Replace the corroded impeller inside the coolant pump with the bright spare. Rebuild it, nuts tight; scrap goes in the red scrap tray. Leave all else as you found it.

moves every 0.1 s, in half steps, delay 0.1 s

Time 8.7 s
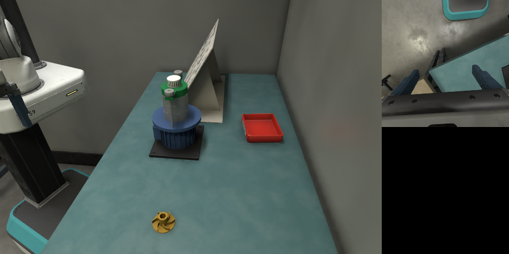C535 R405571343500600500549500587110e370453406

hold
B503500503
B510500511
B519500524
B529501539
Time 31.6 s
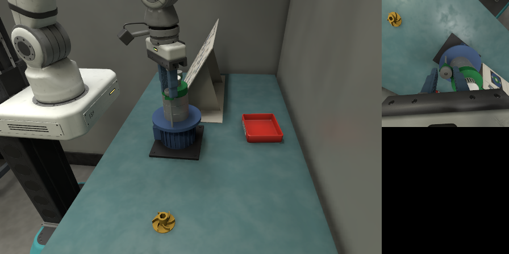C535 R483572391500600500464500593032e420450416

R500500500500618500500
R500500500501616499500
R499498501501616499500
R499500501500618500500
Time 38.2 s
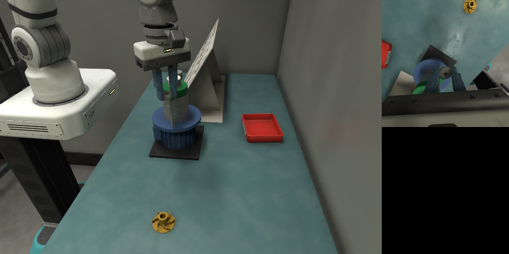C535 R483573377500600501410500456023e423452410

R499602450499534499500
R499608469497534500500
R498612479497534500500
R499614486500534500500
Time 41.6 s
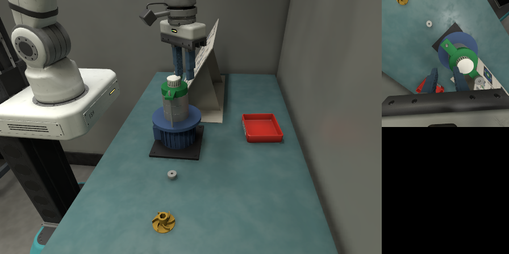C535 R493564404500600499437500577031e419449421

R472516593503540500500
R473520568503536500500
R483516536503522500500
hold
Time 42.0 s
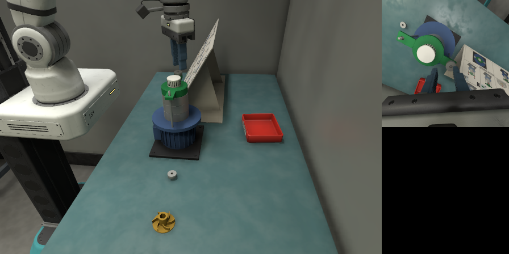C535 R488567421500600500459500591031e416449425

R499502501501502501500
hold
hold
R499508499
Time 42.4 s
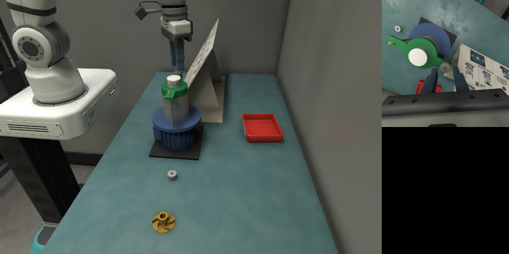C535 R488567422500600500461500592031e417449425

R497518497
R499528499
R500530500
R500520500
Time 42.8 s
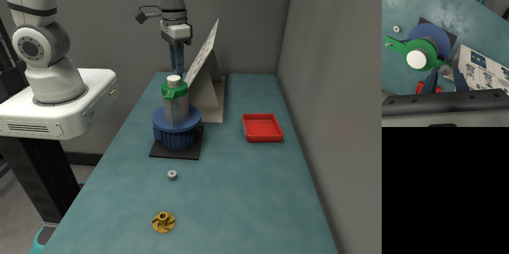C535 R488571422500600500461499592031e420449425

hold
hold
R500500500499500499469
R500500500
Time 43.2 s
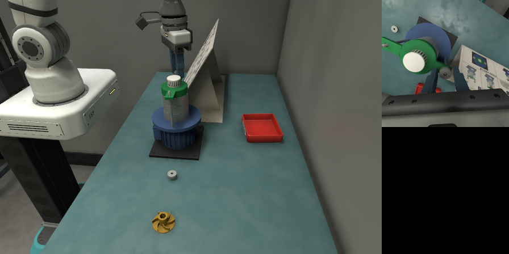C535 R488573422500600500461500592031e421450425

R500500500500500500500
hold
hold
hold
R499498501500454500500
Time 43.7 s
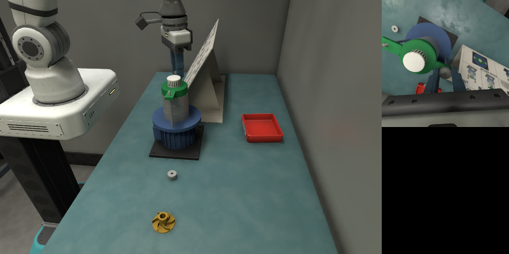C535 R488573422500600500461500592024e421450425

R499498501500408500500
R499498501500386500500
R499498501500384500500
R499498501500382500500
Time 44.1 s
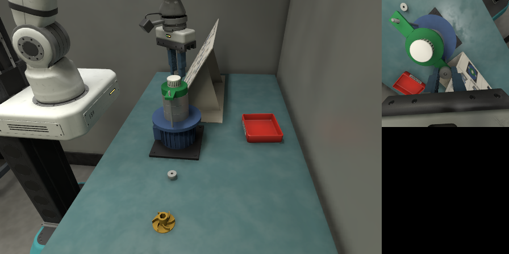C535 R488573421500600500415500553024e421450425

R499498501500382500500
R499498501499384501500
R499498501497384500500
R497498500500382500500
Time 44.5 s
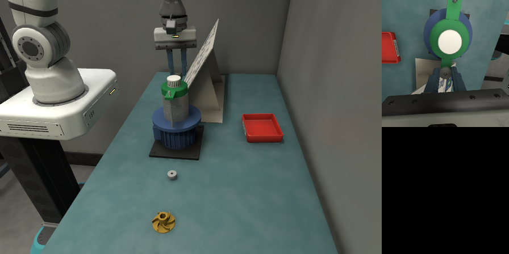C535 R488573421500600500403500474024e421450425

R497498500500382500500
R497498500500384500500
R497498500500390500510
R497498500500428500507
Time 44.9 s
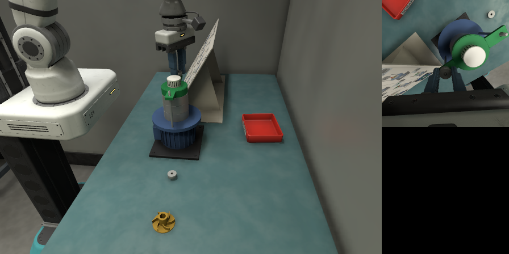C535 R488573422500600500453500412024e421450425

R497498500500470500500
hold
hold
R500500500
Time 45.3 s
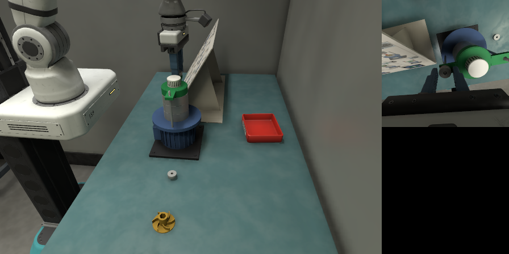C535 R487573422500600500473500404031e420449425

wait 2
R500500500500546500500
R500500500500592500500
R500500500500616500500
R500500500500618500500
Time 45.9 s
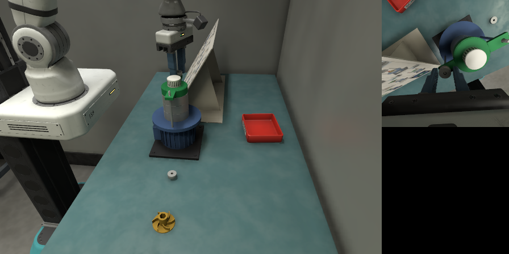C535 R488573422500600500430500429031e420450425

R500500500500618500500
R500500500500618500500
R500500500500618500500
R500500500500618500500
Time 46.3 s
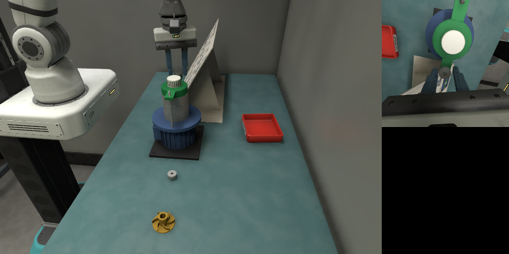C535 R488573422500600500400500505031e421450425

R500498500500618500500
R500498500500618500500
R500500500501616499500
R500500500501616499500
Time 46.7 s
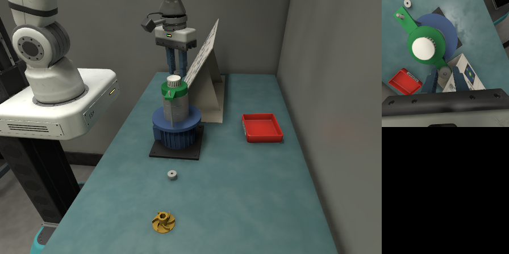C535 R488573422500600500436500577031e420449425

R500500500501618501500
R500500500501618501500
R500500500500618500500
R500500500500618500500
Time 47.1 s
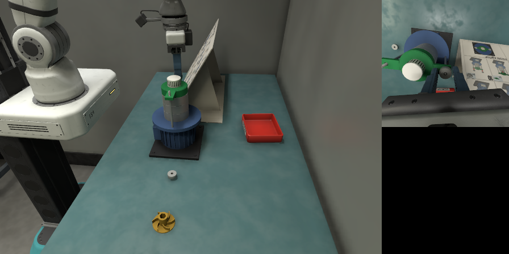C535 R488573422500600500514500599031e421450425

R500498500500618500500
R500500500501618499500
R500500500501616499500
R500500500500616500500
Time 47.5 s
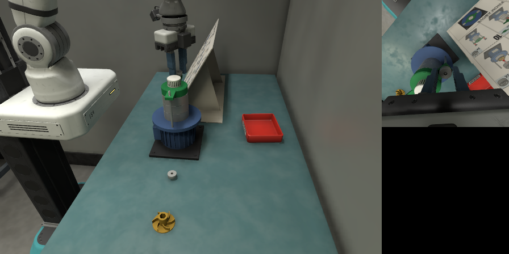C535 R488573422500600500583500556031e420449425

R500500500500618500500
R500500500500618500500
R500498500501618499500
R500498500501618499500
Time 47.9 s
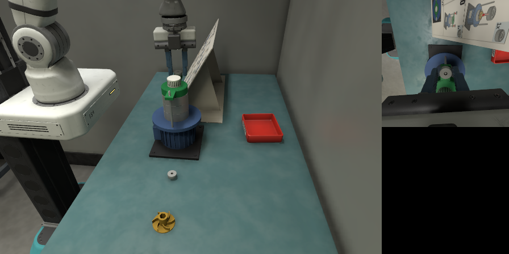C535 R488573422500600500597500476031e421450425

R500500500500618500500
R500500500501616501500
R500500500500616500500
R500500500500610500500
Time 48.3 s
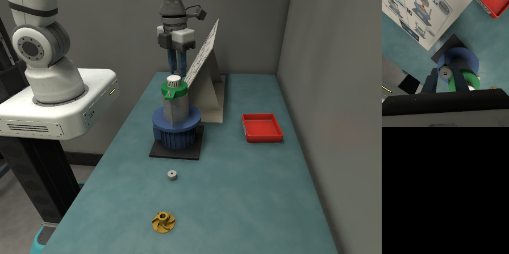C535 R488573422500600500548500412031e421450425

R499500501500572500500
R500500500
hold
R500498500500500500469
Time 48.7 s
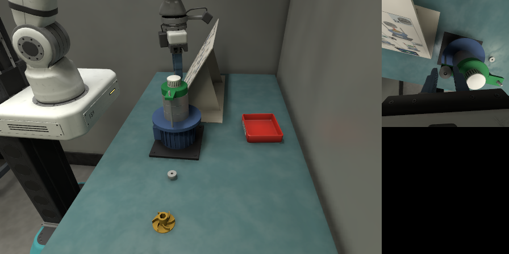C535 R488573422500600500518500402031e421450425

hold
R500500500
hold
hold
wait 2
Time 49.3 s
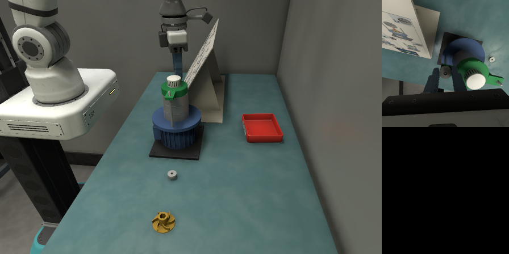C535 R488573422500600500518500402024e421450425

hold
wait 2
R500500500500454500500
R500500500500408500500
R500500500500384500500
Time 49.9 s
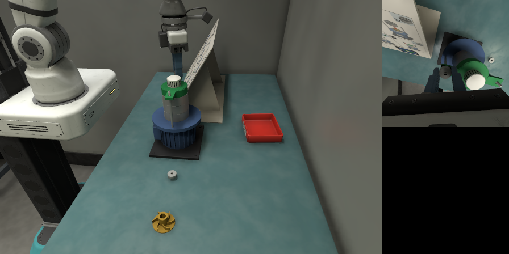C535 R488573422500600500538500407024e421450425

R500500500500384500500
R500500500500382500500
R500500500500382500500
R500500500500382500500
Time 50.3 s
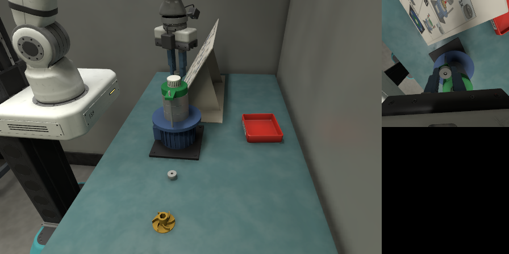C535 R488573422500600500594500466024e421450425

R500500500500382500500
R500500500500382500500
R500500500500382500500
R500500500500382500500
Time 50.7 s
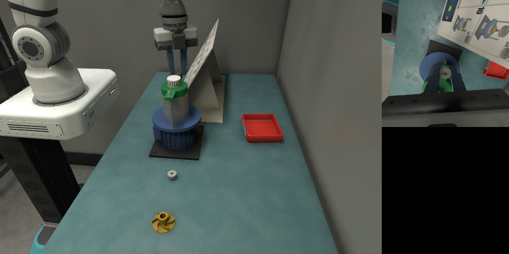C535 R488573422500600500589500546024e421450425

R500500500499384499500
R500500500499384499500
R500500500500382500500
R499500499500382500500
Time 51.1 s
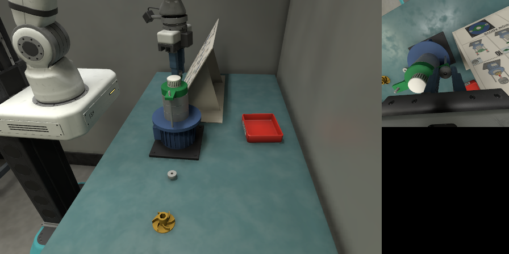C535 R488573422500600500526500597024e421450425

R499500499500382500500
R499500499500382500500
R499500499500382500500
R499500499500382500500
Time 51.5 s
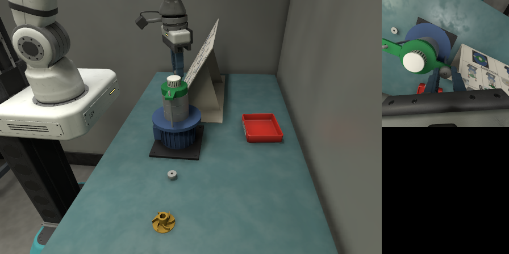C535 R488573422500600500446500584024e421450425

R499500499499382499500
R499500499499382499500
R499500499497382500500
R499500499497384500500
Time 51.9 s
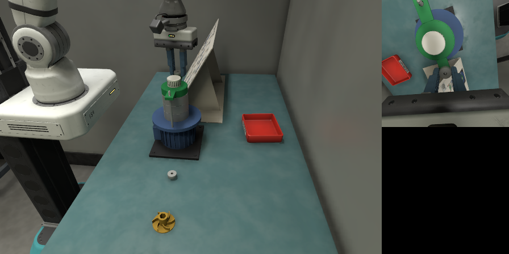C535 R488573422500600501401500516024e421450425

R499500499499384499500
R500500500500382500500
R500500500500382500500
R500500500500382500500
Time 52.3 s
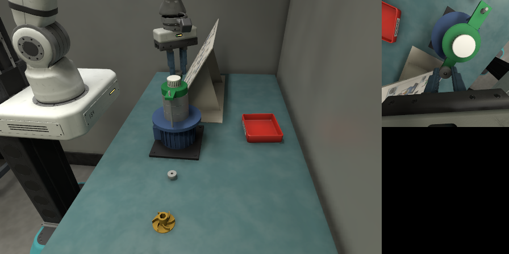C535 R488573422500600500422500438024e421450425

R500500500500390500510
R500500500500428500508
hold
hold
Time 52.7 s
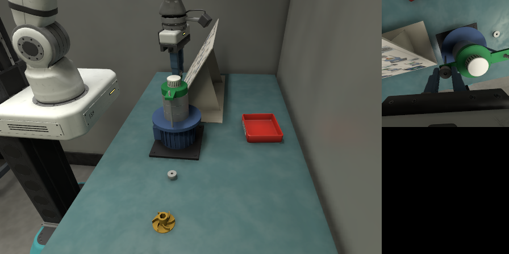C535 R488573422500600500473500404031e421450425

R500500500500500500500
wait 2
R500498500500546500500
R500498500500592500500
R500500500500616500500
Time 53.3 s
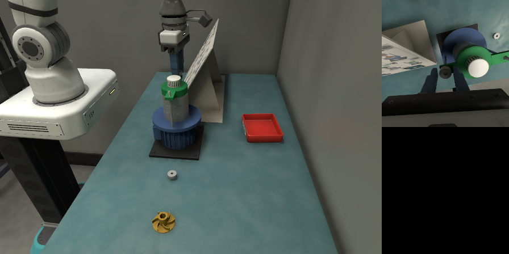C535 R488573422500600500454500411032e421450425

R500500500500618500500
R499500499500618500500
R499500499500618500500
R500500500500618500500
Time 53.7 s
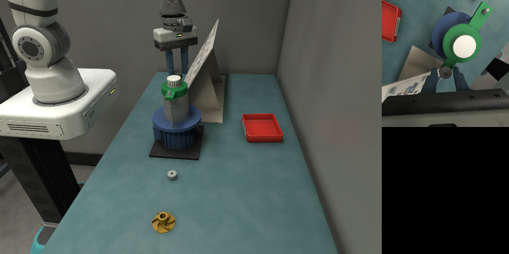C535 R488573422500600500403500474032e420449425

R500500500500618500500
R500500500500618500500
R500500500500616500500
R500498500500616500500
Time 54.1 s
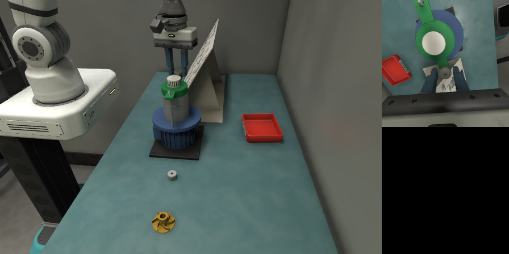C535 R488573421500600500416500554032e421450425

R500498500500618500500
R500500500501618499500
R500500500501618499500
R500500500500618500500
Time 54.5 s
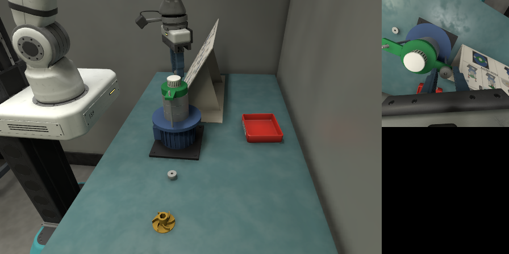C535 R488573422500600500483500599032e420449425

R500500500501618501500
R499500501501616501500
R500500500501616499500
R500498500500618500500
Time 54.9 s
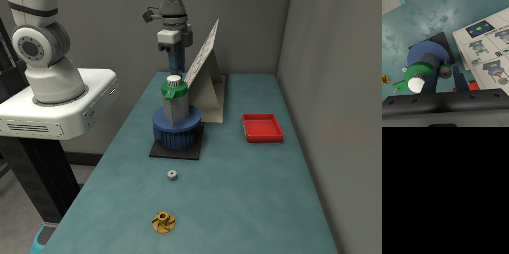C535 R488573422500600500561500579032e420450425

R500500500500618500500
R500500500500618500500
R500500500500618500500
R500498500501618499500
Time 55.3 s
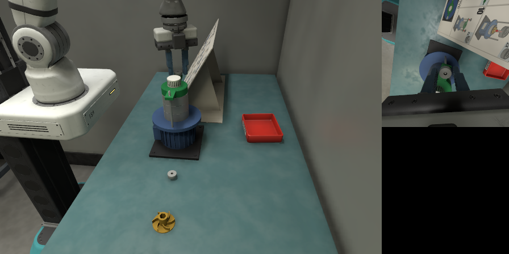C535 R488573422500600500600500507032e421450425

R500500500501618499500
R500500500500616500500
R500500500500616500500
R500500500500618500500
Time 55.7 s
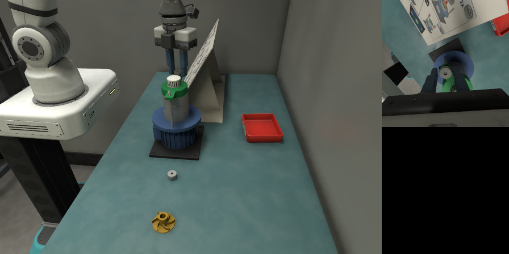C535 R488573422500600500573500432032e421450425

R497500500500610500500
R500500500500572500500
R500500500
hold
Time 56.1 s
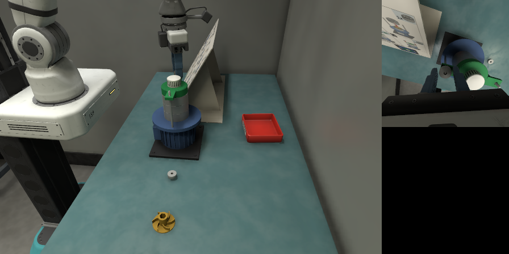C535 R488573422500600500518500402032e421450425

R500498500500500500469
hold
R500500500
hold
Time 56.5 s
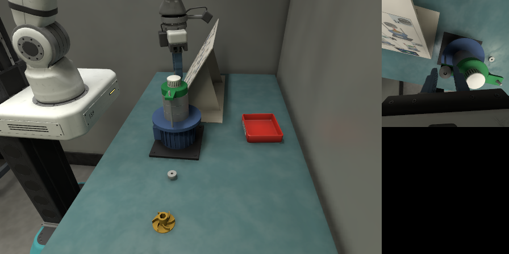C535 R488573422500600500518500402025e420449425

hold
hold
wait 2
R500500500500454500500
R500500500500408500500
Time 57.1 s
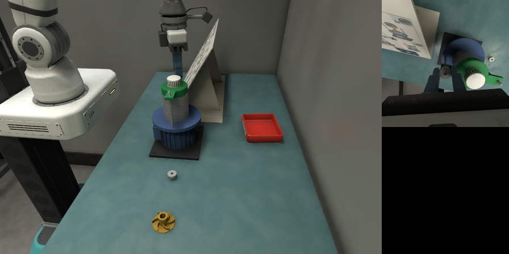C535 R488573422500600500528500404024e420449425

R500500500500384500500
R500500500500382500500
R500500500500382500500
R500500500500382500500
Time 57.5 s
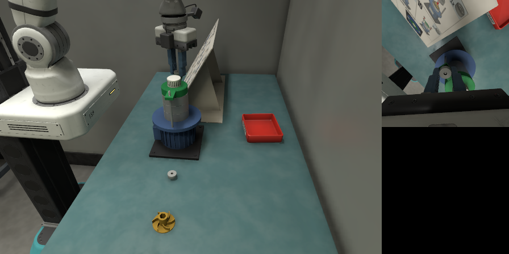C535 R488573422500600500590500456024e420449425

R500500500500382500500
R500500500500382500500
R500500500499382499500
R500500500499382499500
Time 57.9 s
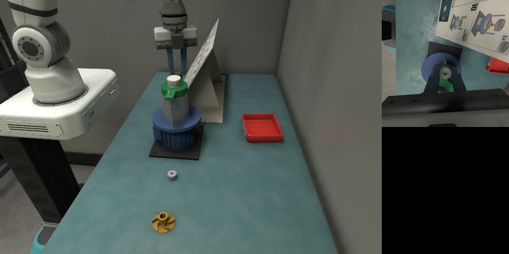C535 R488573422500600500593500537024e420449425

R500500500499382499500
R500500500500384500500
R500500500500384500500
R500500500500382500500
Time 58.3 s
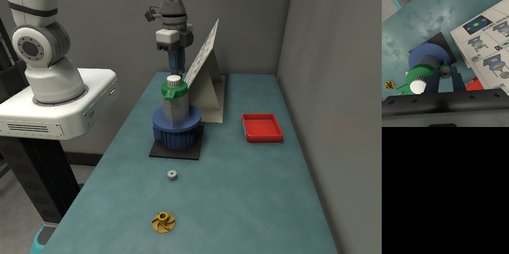C535 R488572422500600500536500593024e420449425

R500500500500382500500
R500500500499382499500
R500500500499382499500
R500500500499382499500
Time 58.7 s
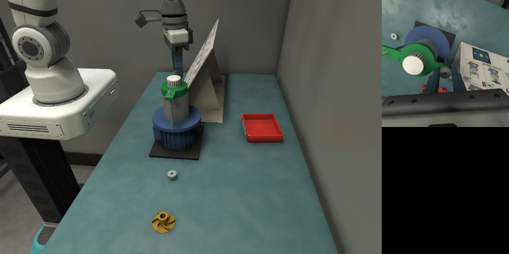C535 R488572422500600501455500589024e420449425

R500500500497382500500
R500500500497382500500
R500500500499382499500
R500500500500382500500
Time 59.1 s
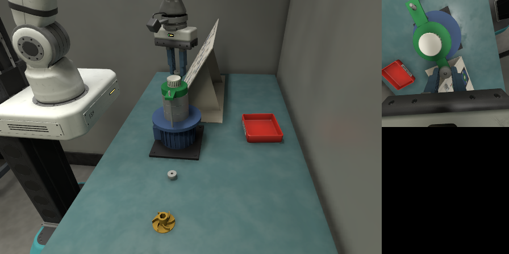C535 R488572422500600500404500526024e420449425

R500500500499382499500
R500500500499384499500
R500500500500384500500
R500500500500382500500
